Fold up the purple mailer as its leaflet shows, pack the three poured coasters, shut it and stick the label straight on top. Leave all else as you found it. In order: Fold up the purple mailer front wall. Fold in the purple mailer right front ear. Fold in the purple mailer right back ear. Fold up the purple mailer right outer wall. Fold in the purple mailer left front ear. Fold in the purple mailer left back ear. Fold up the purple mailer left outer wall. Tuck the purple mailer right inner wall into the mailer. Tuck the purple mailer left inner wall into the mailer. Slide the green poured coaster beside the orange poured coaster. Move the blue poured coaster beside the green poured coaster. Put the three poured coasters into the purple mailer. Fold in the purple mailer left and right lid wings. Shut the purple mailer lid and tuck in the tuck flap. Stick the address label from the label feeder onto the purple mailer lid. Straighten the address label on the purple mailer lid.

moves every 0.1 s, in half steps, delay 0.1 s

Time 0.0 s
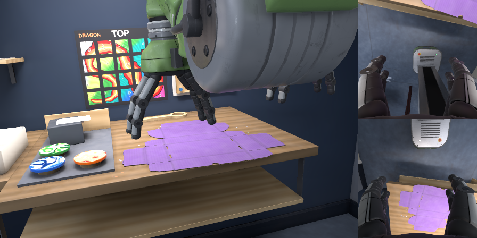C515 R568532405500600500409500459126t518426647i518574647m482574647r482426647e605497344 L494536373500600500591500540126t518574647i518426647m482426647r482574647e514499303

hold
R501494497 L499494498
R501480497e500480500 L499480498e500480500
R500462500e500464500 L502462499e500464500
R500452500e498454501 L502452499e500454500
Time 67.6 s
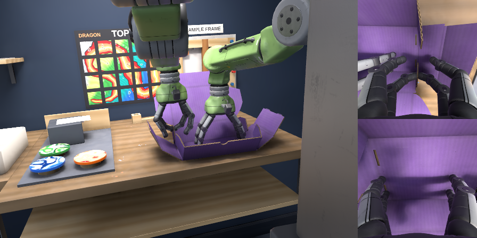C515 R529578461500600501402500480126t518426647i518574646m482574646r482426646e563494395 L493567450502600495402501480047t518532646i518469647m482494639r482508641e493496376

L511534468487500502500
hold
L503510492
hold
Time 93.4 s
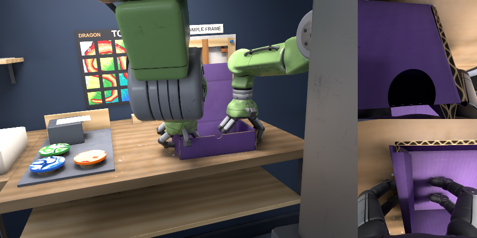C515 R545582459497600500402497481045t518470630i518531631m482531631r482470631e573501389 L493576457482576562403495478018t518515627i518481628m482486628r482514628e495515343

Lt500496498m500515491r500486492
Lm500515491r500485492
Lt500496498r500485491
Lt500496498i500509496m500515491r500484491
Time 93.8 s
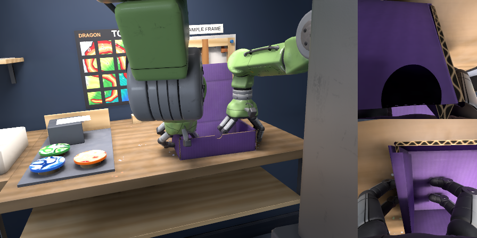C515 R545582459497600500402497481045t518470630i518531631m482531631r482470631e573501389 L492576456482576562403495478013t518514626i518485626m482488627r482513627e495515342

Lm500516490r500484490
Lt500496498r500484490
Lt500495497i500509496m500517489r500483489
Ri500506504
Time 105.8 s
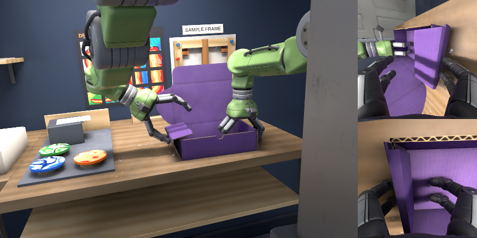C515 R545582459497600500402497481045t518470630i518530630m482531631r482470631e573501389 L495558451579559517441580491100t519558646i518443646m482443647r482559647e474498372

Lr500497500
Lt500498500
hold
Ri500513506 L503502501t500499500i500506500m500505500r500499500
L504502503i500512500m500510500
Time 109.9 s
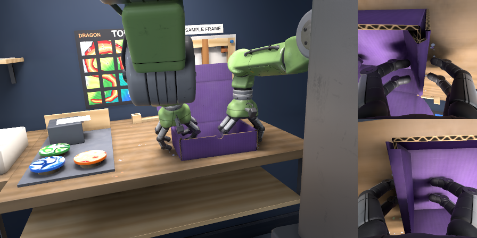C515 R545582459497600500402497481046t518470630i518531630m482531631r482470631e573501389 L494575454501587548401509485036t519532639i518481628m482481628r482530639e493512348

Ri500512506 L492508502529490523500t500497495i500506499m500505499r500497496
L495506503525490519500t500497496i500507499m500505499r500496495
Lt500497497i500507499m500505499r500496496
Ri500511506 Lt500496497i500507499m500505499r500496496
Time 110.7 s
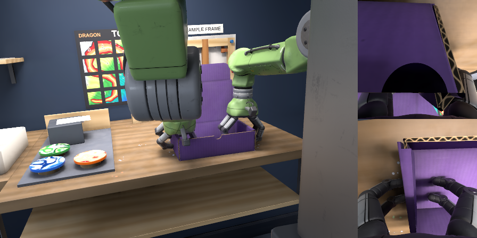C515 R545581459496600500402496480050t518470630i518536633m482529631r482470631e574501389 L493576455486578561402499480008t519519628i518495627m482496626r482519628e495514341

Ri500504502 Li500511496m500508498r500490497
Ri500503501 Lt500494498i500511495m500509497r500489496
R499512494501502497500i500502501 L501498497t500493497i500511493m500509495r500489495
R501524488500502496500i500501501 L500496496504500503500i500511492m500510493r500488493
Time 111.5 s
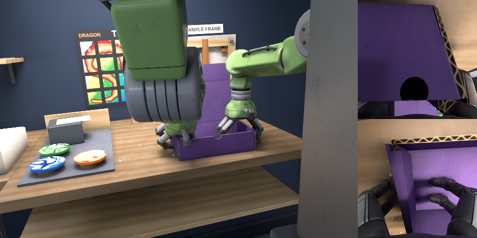C515 R544582459498600501402498482047t518470630i518533629m482529629r482470631e573501389 L493576455482577562403496477005t519518629i518497628m482497627r482518629e495514341

Ri500500505m500502502 Lt500491495i500515489m500514490r500484491
Ri500499505 L497502499501500502500
Rr500499500 Lt500490494i500516488m500515489r500483490
Ri500498506m500503503
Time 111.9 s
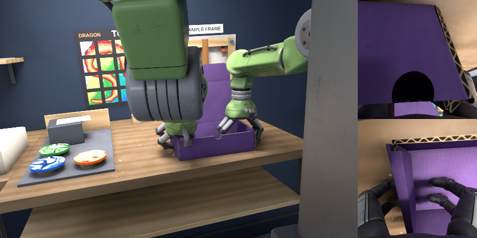C515 R544582459497600500402497482047t518470630i518533629m482529630r482469630e573501389 L493576455481577562403495477005t519518629i518497628m482497627r482518629e495514341

Lt500489494i500517487m500516488r500481489
Ri500497506
Rm500504503 Lt499488494i500518486m500517487r500480488
Ri500497506 Lt499488493i500519485m500518486r500479487
Rm500505503
Ri500496505 L497506499501498502500t500487492i500520484m500519484r500478486
Ri500496505m500506503 L499514498504498503500
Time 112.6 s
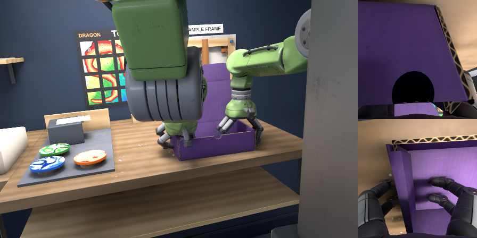C515 R544582459497600500402497482047t518470630i518532630m482529630r482469630e573501389 L493576455481576562403496476005t518518629i518497628m482497627r482518629e495514341

L497520499509498505500t500486492i500521483m500521483r500477485
R510526488i500496505 L496526500513498505500
L496530502513500505500t501485492i500522484m500521482r500476484
Ri500496504m500505502 L496534502511500504500t501483492i500522484m500521483
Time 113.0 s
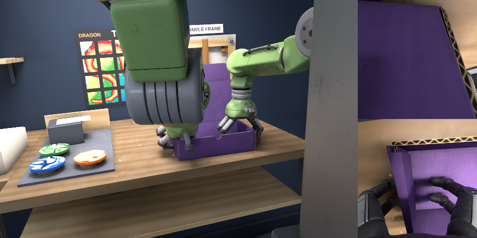C515 R544582459497600501402497482045t518470630i518530631m482531631r482469630e573500390 L493577456479570568403495475005t518519628i518497626m482497627r482518629e495516339

L496534500507500501500
L496534497503500501500
hold
hold
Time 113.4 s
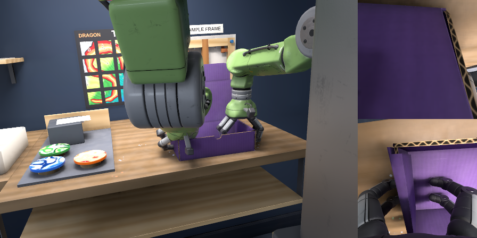C515 R544582459497600501402497483044t518470630i518530631m482531631r482469630e573500390 L492577456478567571403495475005t519518628i518497626m482497627r482518629e495516339

Rm500504501 Lt500485492i500521486m500520484r500477485
L496536497t500488494i500517490m500516488r500481488
Rm500503501 L496538497502500499500t500490496i500515493m500514491r500483491
Ri500498503 L496540497t499491497i500513495m500512493r500485493
Lt499492498i500511495m500510494r500487494
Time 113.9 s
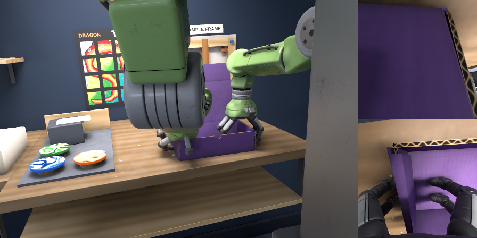C515 R544582458497600501402497482042t518470630i518528630m482532631r482469630e573501390 L493578456478567571403496475005t519519628i518498627m482498627r482519629e495516339

Ri500501504m500501502 L496532497500500500500i500510495m500509495r500488495
Ri500502504 Li500509495m500508495r500489495
Lt500493498i500509496m500507496
Ri500503504m500500502 Li500508496r500490496
Ri500504504 Lt500494498
R507518492
R507474492498498496500i500505504m500499502 L496524497501500502500
R501424493 L496516496503500501500i500507497m500506497
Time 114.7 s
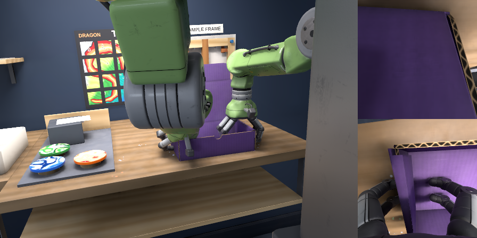C515 R545582458498600500402498482043t518470630i518529632m482532631r482469630e574501388 L493578456478567571403495474005t518519628i518498626m482498627r482519628e495516338

R479388503505502497500i500501499m500498499 L498508496r500491497
R458390501508508498500i500499497 L498500496
R424412504514518502500i500498497 L500492496504500500500
R405440507519526502500 L500484496505500502500
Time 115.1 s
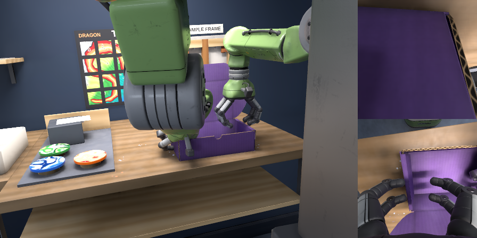C515 R539561458499600505401499486045t518470630i518531632m482530631r482469630e571497385 L493578456478567571403495474005t518519629i518498628m482497628r482519629e495516337

R432470502512520501500
R475488499505508502500 L501494497
L502498499502500499500
hold
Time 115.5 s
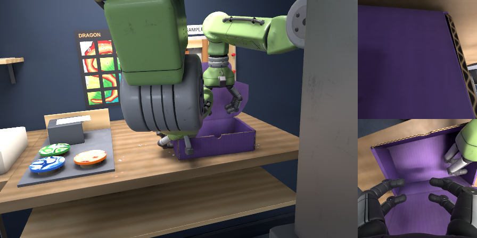C515 R527555459499599513400499497045t518470630i518530631m482530631r482469630e567495384 L492576455477565572403495474005t518519629i518498628m482497628r482518629e495516336

hold
hold
Li500508494m500507495
R500500496 L500498496
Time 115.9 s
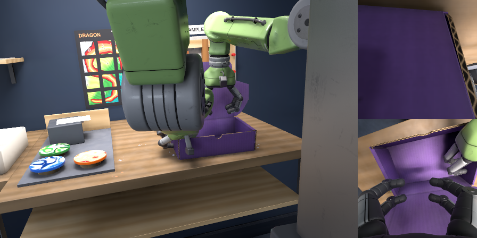C515 R528555459498599513400499497045t518470630i518530631m482530631r482469630e567495384 L493576456477565573403495474005t518519629i518498628m482497628r482518629e495516336

R502500495
hold
L501498497
R501498497
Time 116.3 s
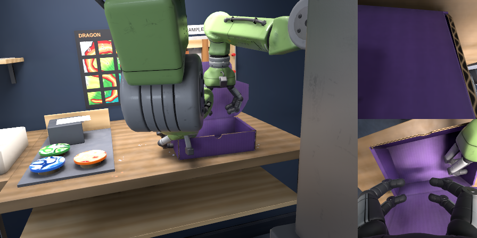C515 R528555459498599513400499497045t518470630i518530631m482530631r482469630e568496384 L493575455477565573403495474005t518519629i518498628m482497628r482518629e495516335

hold
Rt500502502i500499502m500499501r500501502
Rt500517509i500500510m500500510r500504510
Rt500537512i500488519m500488519r500508520
Rt500553506i500481521m500481522r500518521
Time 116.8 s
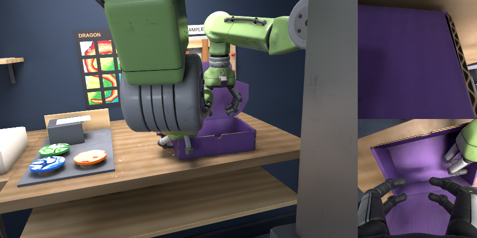C515 R528555459498599513400499497030t519485639i518531641m482531641r482470641e568496384 L492575455477565573403495474005t518519629i518498628m482497628r482518629e495516335

Rt500557490i500479515m500479515r500519514
Rt500537488i500484506r500516506
Rt500525485m500490500r500509501
Rt499513490i500488500m500497499r500506500
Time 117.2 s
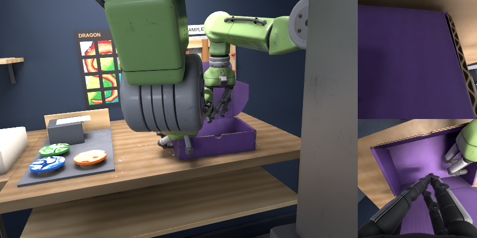C515 R528555459498599513400499497000t519523643i518533658m482512656r482487655e568496384 L493575455477565573403495474005t518519629i518498628m482497628r482518629e495516335

Rt497504496i500475492m500496493r500508493
Rt490490501i500472477m500496477r500507478
Rt486480502i500476459m500500460r500501461
Rt486480502i500487456m500501459r500495462
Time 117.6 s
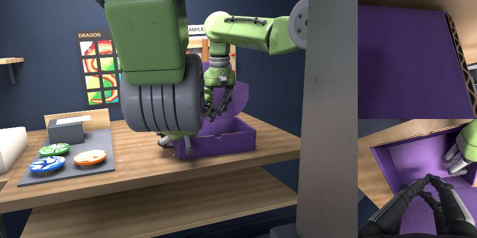C515 R528555459498599513400499497000t509515644i518521645m482507637r482495637e568496384 L492575455477565573403495474005t518519629i518498628m482497628r482518629e495516335

Rt493486501m500504472r500495472
Rt495492500i500504488m500503491r500496488
Ri500503497m500504497r500497495
Rt498498500i500500497m500502498 Li500509494r500492497
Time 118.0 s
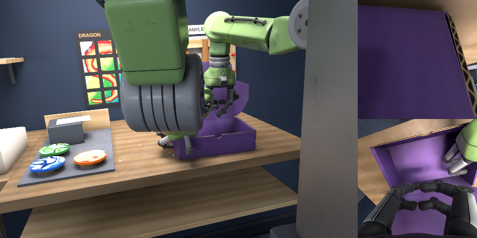C515 R528555459498599513400499497000t501498646i518513612m482510611r482490610e568496384 L493575455477565573403495474005t518519629i518498628m482497628r482518629e495516335

R479498497 L501500497
R433498495t500498502 L502504499499500498500
R397496495t500501500i500499499 L500508500497500499500
R383496493t500500501 L498508501497500499500
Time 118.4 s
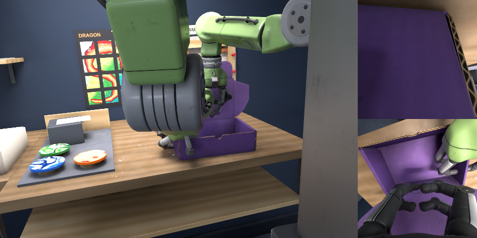C515 R516555458498599512400499497000t500497647i518512609m482511608r482489608e561492387 L493576455478565572403495474005t518519629i518498628m482497628r482519629e495516336

R382502491500500500500t500503500i500499499 L500508500
R386516487t500502500
R411526486
R457532490 L501500497500500500500
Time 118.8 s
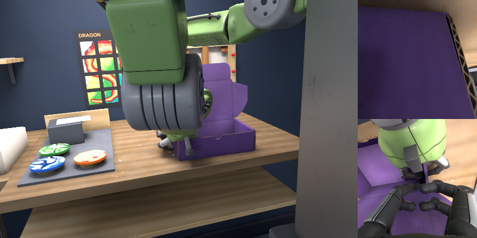C515 R492558456499599512400500497000t500500647i518512608m482511608r482489608e545483393 L492577456478566571403496474005t518519629i518498628m482497628r482519629e495516337

R491532495
R505530497
R507528496 Li500509493
R509532496t500495503
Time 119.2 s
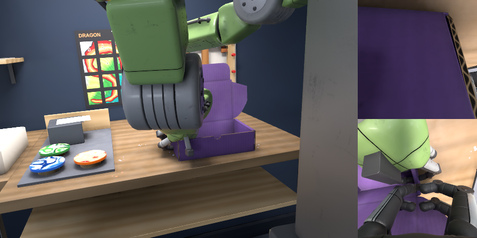C515 R490563455498599513400498497000t500507643i518511608m482511608r482489608e543482393 L492577455478567571403496474005t518519629i518498628m482497628r482519629e495516337

R510530497
R512522496t500492505 L501500497
Rt500490505
Rt500488506
Rt500486507
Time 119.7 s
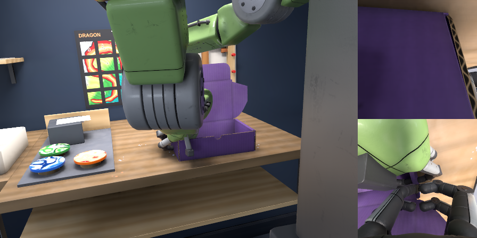C515 R490565456498599513400498497000t500510642i518511608m482511608r482489608e543482394 L493577455478567571403496474005t518519629i518498628m482497628r482519629e495516337

R513500496t500485507
R513464496t500483508
R526440498498496496500t501482507
R553446503495488494500t500484505e530510494
R579468506493482490500t500500499
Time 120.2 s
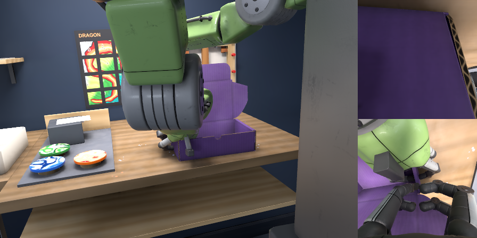C515 R493557455499599512400500495002t500494650i518511608m482511608r482489608e547484392 L493578455478567571403495474005t518519629i518498628m482497628r482518629e495516337

R593484508490476489500t500507497
R580494508491480491500t500509497
R544498503495490494500t500506498
hold
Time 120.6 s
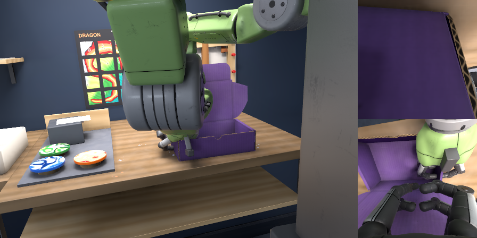C515 R509554457504600507402505480000t500498647i518511608m482511608r482489608e554486392 L493578455478567571403495474005t518519629i518498628m482497628r482519629e495516337

hold
hold
Rt500497501i500500503m500500503r500500503
Rt504481506i500508519m500508519r500492519
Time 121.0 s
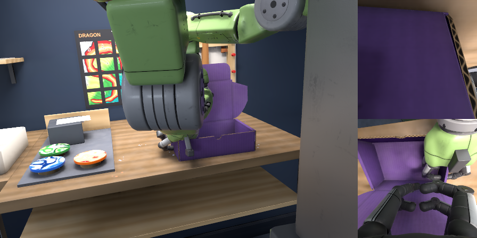C515 R509554457505600506402506480000t500500647i518511608m482511608r482489608e553486392 L493578455478567571403495474005t518519629i518498628m482497628r482518629e495516337

Rt509458507i500530536m500530536r500470536 Lt501495498i500510492m500507496
Rt514440502i500554535m500554535r500446535
Rt513446495i500551520m500551520r500449520
Rt507464492
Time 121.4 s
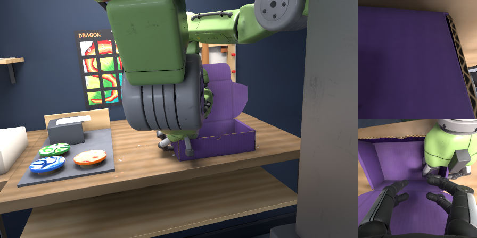C515 R509554457505600506402506480082t511451654i518549647m482549647r482451647e553486392 L493578455478567571403495474005t519519629i518498628m482497628r482519629e495516337

Rt505484494i500516498m500516498r500484498
hold
hold
R503514501501498502500
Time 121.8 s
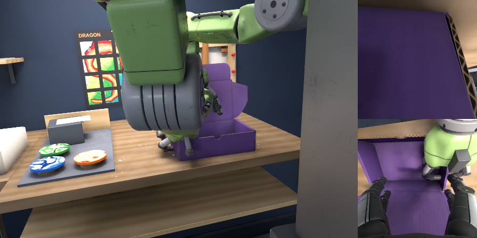C515 R509554457505600506402506480126t518427646i518573647m482573647r482427647e553486392 L493578455478567571403495474005t519519629i518498628m482497628r482519629e495516337

R504530503m500501500
R504530503
R502522499
R503520496501500502500
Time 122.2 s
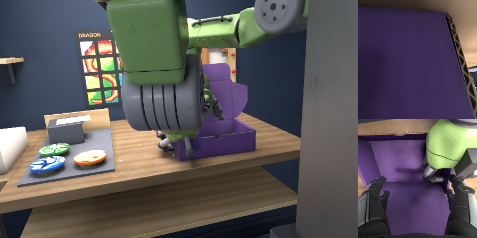C515 R510559458504600506402506479126t518426646i518574647m482574647r482426647e553487393 L493578455478567571403495474005t519519629i518498628m482497628r482519629e495516337

R505522493
R509528491
R508534489
R508532489
